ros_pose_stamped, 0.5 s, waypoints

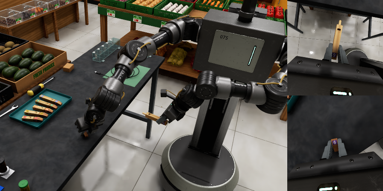R 622 -514 19, -10 -43 -90, -87 47 -13, 18. L 488 -209 115, -6 -54 -84, -99 11 0, 17. Camera 1297 1 843, -76 -28 -59, -39 92 7
right_pose: {position: {x: 0.6218, y: -0.5142, z: 0.0189}, orientation: {x: 0.485, y: -0.844, z: 0.165, w: 0.156}}
right_gripper: {position: 0.0177}
left_pose: {position: {x: 0.4878, y: -0.2088, z: 0.1153}, orientation: {x: 0.641, y: -0.714, z: 0.188, w: 0.210}}
left_gripper: {position: 0.0169}

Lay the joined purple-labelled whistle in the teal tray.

right_pose: {position: {x: 0.6151, y: -0.5074, z: 0.0663}, orientation: {x: 0.555, y: -0.801, z: 0.174, w: 0.144}}
right_gripper: {position: 0.0000}
left_pose: {position: {x: 0.4878, y: -0.2089, z: 0.1154}, orientation: {x: 0.641, y: -0.714, z: 0.188, w: 0.210}}
left_gripper: {position: 0.0000}
